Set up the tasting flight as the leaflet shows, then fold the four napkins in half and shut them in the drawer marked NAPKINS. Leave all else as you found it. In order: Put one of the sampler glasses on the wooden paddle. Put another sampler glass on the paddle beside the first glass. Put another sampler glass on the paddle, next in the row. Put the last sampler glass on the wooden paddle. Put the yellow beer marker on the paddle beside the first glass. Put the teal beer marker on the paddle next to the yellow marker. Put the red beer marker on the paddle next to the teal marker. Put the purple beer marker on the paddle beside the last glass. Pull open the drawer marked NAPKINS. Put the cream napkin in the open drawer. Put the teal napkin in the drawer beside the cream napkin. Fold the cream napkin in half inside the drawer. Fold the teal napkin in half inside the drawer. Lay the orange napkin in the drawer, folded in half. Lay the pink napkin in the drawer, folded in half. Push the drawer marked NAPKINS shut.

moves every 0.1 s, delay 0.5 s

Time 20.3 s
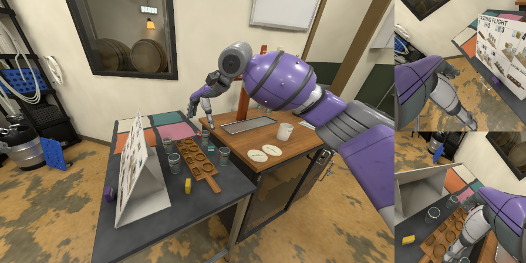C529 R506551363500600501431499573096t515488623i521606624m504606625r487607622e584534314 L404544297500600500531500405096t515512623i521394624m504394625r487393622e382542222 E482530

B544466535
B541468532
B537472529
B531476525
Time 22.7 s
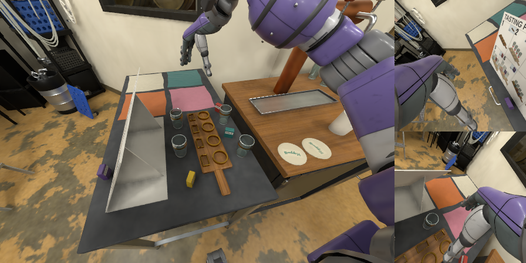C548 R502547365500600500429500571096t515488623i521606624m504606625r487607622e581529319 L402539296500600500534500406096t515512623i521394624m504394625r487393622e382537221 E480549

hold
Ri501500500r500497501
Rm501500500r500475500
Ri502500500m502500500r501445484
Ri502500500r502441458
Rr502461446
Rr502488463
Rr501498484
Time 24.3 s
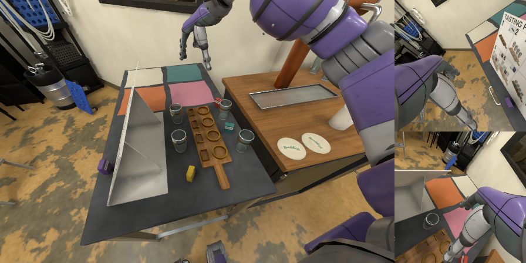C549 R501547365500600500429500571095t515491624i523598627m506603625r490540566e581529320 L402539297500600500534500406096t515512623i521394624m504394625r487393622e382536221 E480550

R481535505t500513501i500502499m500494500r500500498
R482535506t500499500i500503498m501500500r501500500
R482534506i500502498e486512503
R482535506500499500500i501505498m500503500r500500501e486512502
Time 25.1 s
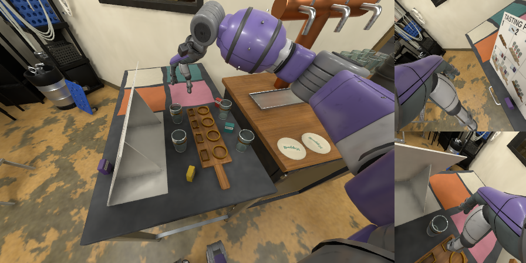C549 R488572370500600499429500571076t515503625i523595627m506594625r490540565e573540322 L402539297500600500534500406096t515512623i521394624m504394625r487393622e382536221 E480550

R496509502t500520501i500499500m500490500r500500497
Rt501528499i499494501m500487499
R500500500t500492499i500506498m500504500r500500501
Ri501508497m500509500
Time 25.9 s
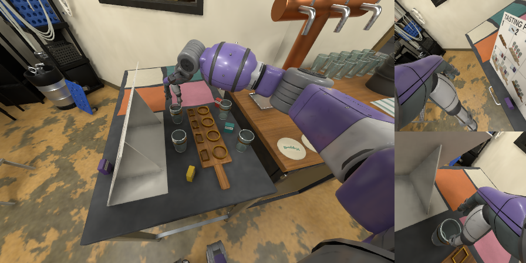C549 R479590373500600499429500570052t516520625i523589628m506585625r490540563e563548323 L402539297500600500534500406096t515512623i521394624m504394625r487393622e382536221 E480550

R500510500t500498500i500505498
R500514500i501505498
R500516500i501504498
R500517500i501504498
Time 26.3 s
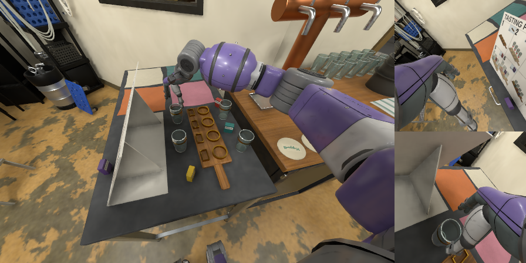C549 R479590373500600500429500570083t515497625i523594628m506596625r490540566e563548323 L402539297500600500534500406096t515512623i521394624m504394625r487393622e382536221 E480550

R500516500i500504498
R501516500i500504498
R501514499i500504498
R500511500i500504498
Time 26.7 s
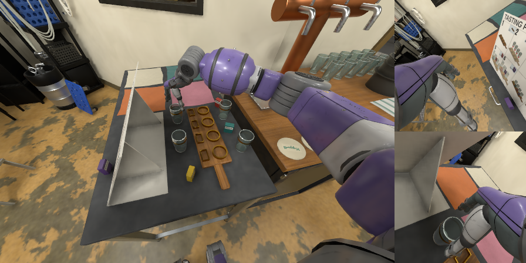C549 R479596373500600499429500570086t515495625i523594628m506598625r490540566e563550322 L402539297500600500534500406096t515512623i521394624m504394625r487393622e382536221 E480550

R500507500i500505498
Ri500505498
Ri501505498
Ri501504498
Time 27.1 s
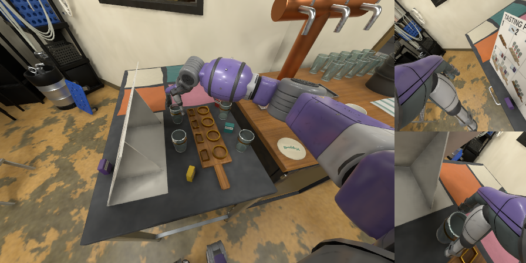C549 R479602372500600499429500570086t515495625i523594628m506598625r490540566e563554322 L402539297500600500534500406096t515512623i521394624m504394625r487393622e382536221 E480550

Ri501507498m500499500
Rt500504500i500505498m500495500
Ri500505498
Rt500504500i500504498m500495500
Rt500504500m500495500
Rt500504500m500495500
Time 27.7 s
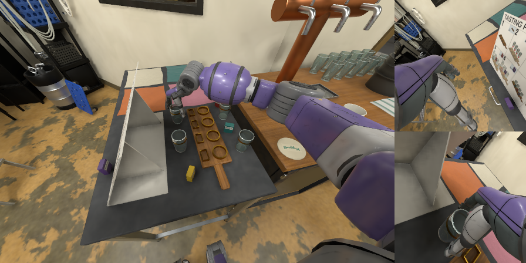C549 R479604372500600500429500570086t515495625i524594627m506598625r490540566e563554321 L402539297500600500534500406096t515512623i521394624m504394625r487393622e382536221 E480550

Rt500504500i501506498m500495500
Rt500504500i501509498m500495500
Rt500504500m500495500
Rm500495500
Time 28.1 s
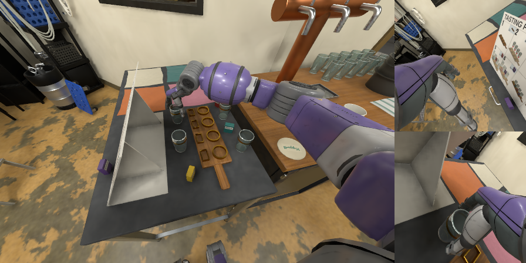C549 R479604372500600500429500570078t515500625i523595627m506592625r490540566e563554321 L402539297500600500534500406096t515512623i521394624m504394625r487393622e382536221 E480550

Rt500503500m500495500
Rt500503500i500502499m500495500
Rt500503500m500495500
Rt500503500m500495500
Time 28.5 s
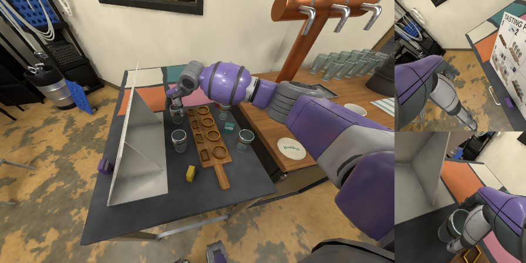C549 R479604373500600500429500570073t515505625i524600626m506586625r490540566e563554321 L402539297500600500534500406096t515512623i521394624m504394625r487393622e382536221 E480550

Rt500503500m500501500
Rt500503500m500502500
Rt500503500
Rt500503500
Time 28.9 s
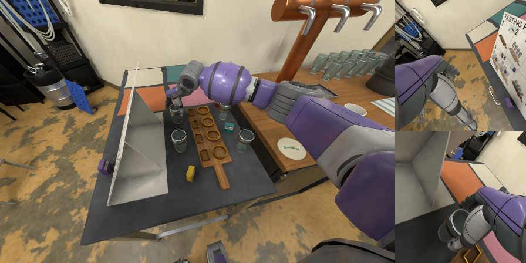C549 R479604373500600500429500570068t515508625i524601626m506581625r490540566e563554321 L402539297500600500534500406096t515512623i521394624m504394625r487393622e382536221 E480550

Rt500503500
Rt500503500
Rt500498500
Rt500506499i500501500m500496499r500500499
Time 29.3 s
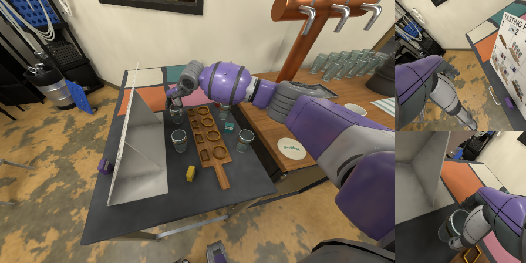C549 R479604373500600500429500570064t515511625i524599626m506580625r490540566e563554321 L402539297500600500534500406096t515512623i521394624m504394625r487393622e382536221 E480550

Rt501515498i500496501m500492498r500500497
Rt501521497i499493502m500489498
Rm500489498r500500497
Rt500518497i500494501m500486497r500500497
Ri500497500
Rr500500497
Rm500484496r500501497
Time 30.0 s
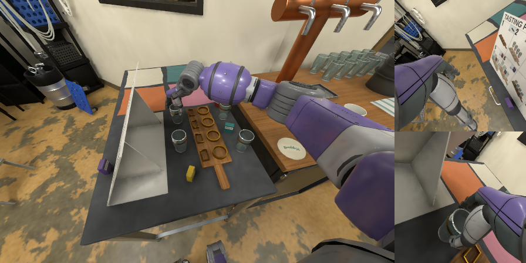C549 R479604372500600499429500570058t516516624i524597627m506580625r490540564e563554321 L402539297500600500534500406096t515512623i521394624m504394625r487393622e382536221 E480550

hold
R500498500e501496501
R500493500t499518496m500485497r500501498e502494502
R500487500e502492502
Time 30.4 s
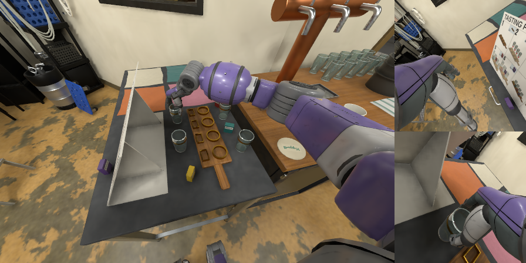C549 R479604372500600499429500570052t516518624i523587629m506581625r490541560e563554321 L402539297500600500534500406096t515512623i521394624m504394625r487393622e382536221 E480550

R500482500
R500477501
R501478500
R506481502
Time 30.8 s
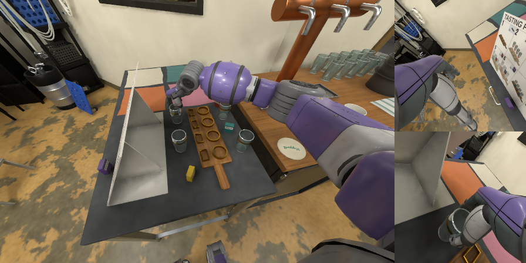C549 R479603372500600500429500570052t516517625i523587629m506581625r490542558e563553322 L402539297500600500534500406096t515512623i521394624m504394625r487393622e383536221 E480550

R514489505
R523494509
R528497510
R531499511
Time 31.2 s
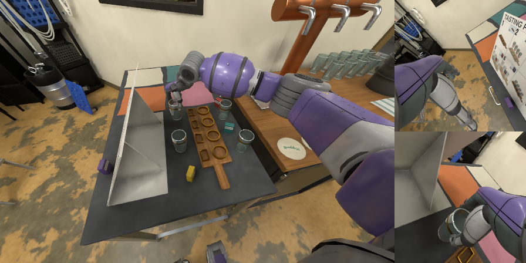C549 R479596373500600500429500570052t516518624i523587629m506581626r490542556e564550322 L402539297500600500534500406096t515512623i521394624m504394625r487393622e382536221 E480550

R530500511
R530500511
R531500511
R531500511e517495495
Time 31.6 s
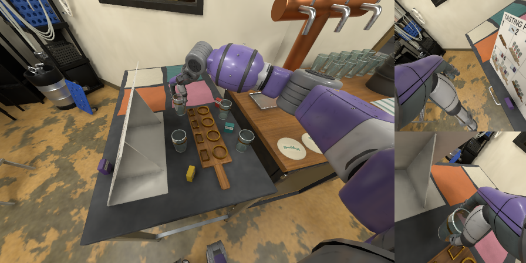C549 R486591375500600500429500570052t516518624i523587629m506581626r490542556e568548322 L402539297500600500534500406096t515512623i521394624m504394625r487393622e383536221 E480550

R531500512
R526500510
R518504507
R511505504
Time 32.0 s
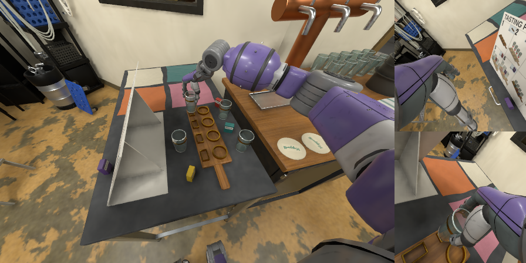C549 R500591380500600500429500570052t516518624i523587629m506581626r490542556e577548319 L402539297500600500534500406096t515512623i521394624m504394625r487393622e382536221 E480550

R504506501
R501504500t498518496i501503499m500485496r500501499
hold
hold
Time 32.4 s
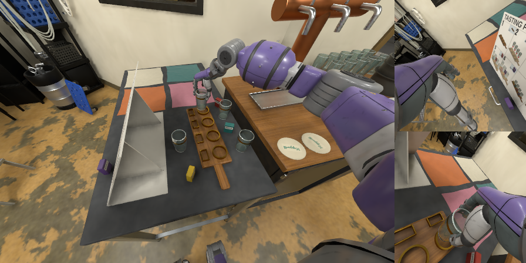C549 R511592384500600500429500570052t516518624i523587629m506581626r490542556e583547317 L402539297500600500534500406096t515512623i521394624m504394625r487393622e382536221 E480550

hold
R499502500
R498505501
R499507501
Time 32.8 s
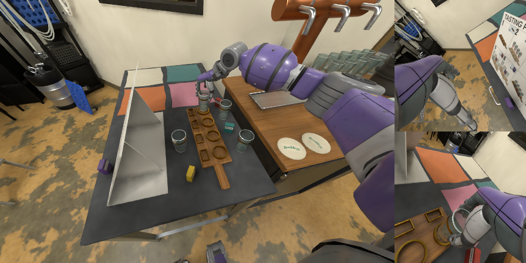C549 R512594385500600500429500570052t515518624i523587629m506581626r490543556e583547317 L402539297500600500534500406096t515512623i521394624m504394625r487393622e382536221 E480550

R500506500
R500506500
R500506500
R500507500
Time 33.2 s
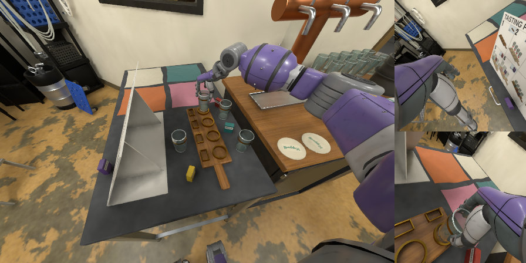C549 R512594385500600500429500570052t515517624i523587629m506581626r490543555e583548317 L402539297500600500534500406096t515512623i521394624m504394625r487393622e382536221 E480550

R500506500t501518497
R500504500
hold
hold
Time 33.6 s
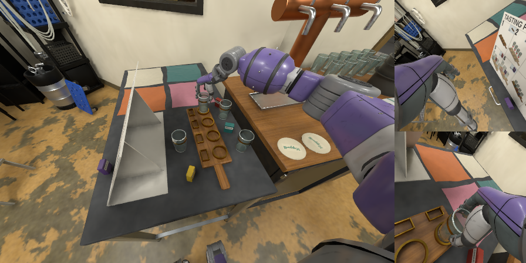C549 R512597385500600500429500570052t515517624i523587629m506581626r490543555e582549317 L402539297500600500534500406096t515512623i521394624m504394625r487393622e382536221 E480550

R500501500
R500502500
hold
R500502500
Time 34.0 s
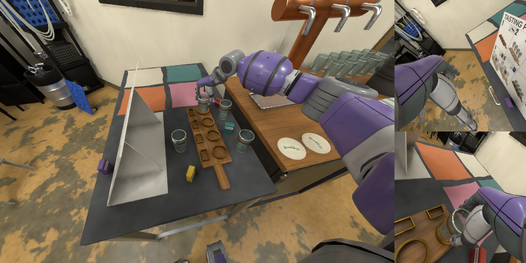C549 R512599385500600500429500570052t515517624i523587629m506581625r490543555e582550317 L402539297500600500534500406096t515512623i521394624m504394625r487393622e382536221 E480550

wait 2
R500501500t500509499i500502500m500492499
R500500500t500501500i500501500m500499500
Rt500499500m500501500
R500500500t500499500i500501500m500502500
Rt500498500i500501500m500502500
Rt500498500m500503500
Rt500486500i500507499m500512500r500498504
Rt499483500i500512498m500513500r500497506
Ri500513497r500498508
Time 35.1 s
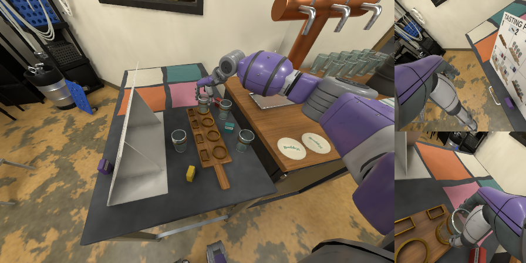C549 R512599385500600500429500570056t516515625i524588629m506582625r490543555e582550317 L402539297500600500534500406096t515512623i521394624m504394625r487393622e382536221 E480550

Ri500510497
Ri500506498r500500504
Ri500503499
R500499500t500498500i500500499m500502500r500500502
R500495500i500498500
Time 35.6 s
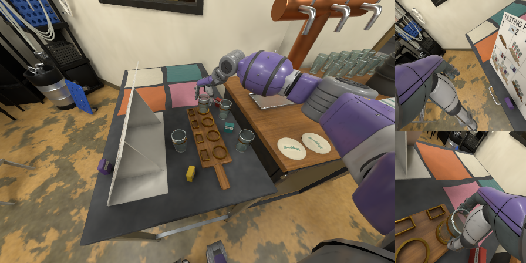C549 R512599385500600500429500570075t516504625i524594628m506592626r490541559e582550317 L402539297500600500534500406096t515512623i521394624m504394625r487393622e382536221 E480550

R500490500i500497500
R500483500
R500479500i501503498
R500476500i501504498
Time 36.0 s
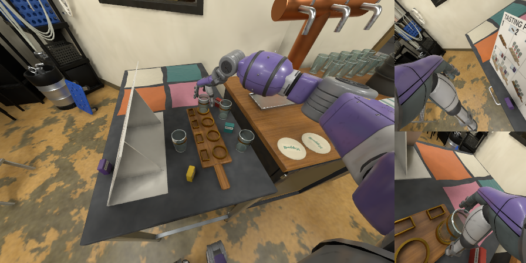C549 R512599385500600500429500570088t515497625i523602625m506596625r490540565e582550317 L402539297500600500534500406096t515512623i521394624m504394625r487393622e382536221 E480550

R503478499t500502500i500508498m500499500
R513484498500497500500t500508501i500505499m500496500r500500499
R523490496500493500500t501500500i500503498m500501500r500499500e518492492
R532496494500490500500t500498500
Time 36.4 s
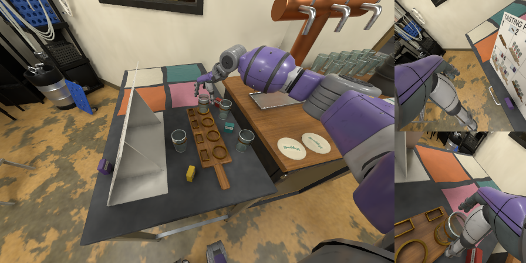C549 R512594385500600500429500570087t515495625i523595627m506598625r490541566e583549317 L402539297500600500534500406096t515512623i521394624m504394625r487393622e382536221 E480550

R536499493500489500500i500499499r500500501
R537501493500489500500
R536501494500490500500
R529505495499492500500
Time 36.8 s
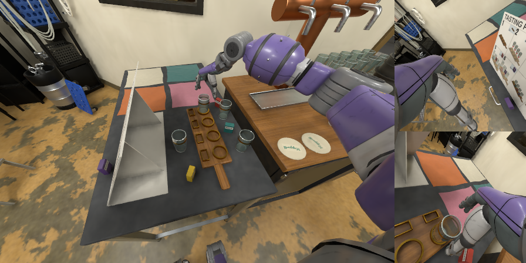C549 R515586384500600500427500568084t515499625i523600626m506596625r490541566e585545317 L402539297500600500534500406096t515512623i521394624m504394625r487393622e383536221 E480550

R522510496499494500500
R512512498500496500500
R504511499
R500507500
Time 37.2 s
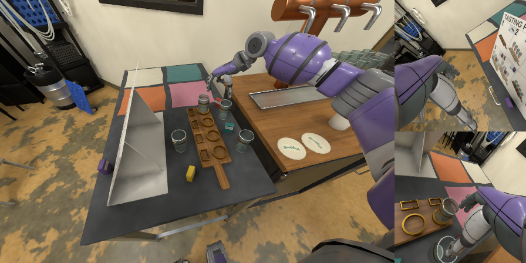C549 R530586381500600501417500556088t515495625i523599625m506599625r490540566e594544312 L402539297500600500534500406096t515512623i521394624m504394625r487393622e382536221 E480550

hold
hold
hold
R500504500
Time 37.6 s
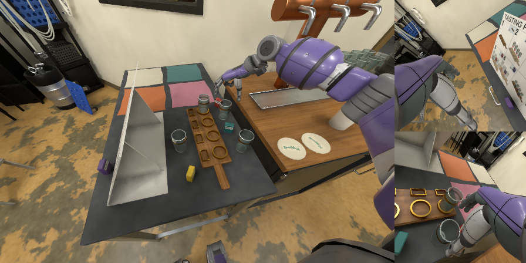C549 R537589380500600500413500549088t515495625i523599625m506599625r490540566e598545308 L402539297500600500534500406096t515512623i521394624m504394625r487393622e382536221 E480550

R500509500
R500515500
R500519500
R500521499
R500520500
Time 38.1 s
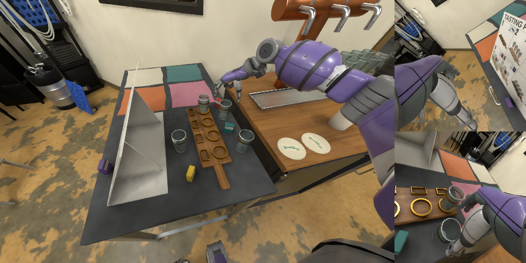C549 R537591380500600500413500549088t515495625i523599625m506599625r490540566e598546308 L402539297500600500534500406096t515512623i521394624m504394625r487393622e382536221 E480550

R500517500
R500511500
R500506500
R500502500
